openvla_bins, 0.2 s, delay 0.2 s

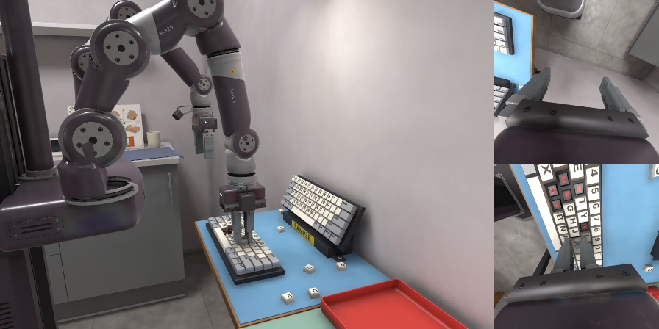R -10 167 722, 2 98 22, 95 -8 31, 17. L -146 -40 1050, 2 97 22, -44 -19 88, 94. Base. Camera 369, -2 -97 -22

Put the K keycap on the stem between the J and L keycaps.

128 128 128 128 128 128 35 128 128 128 128 128 128 255 128 128 128
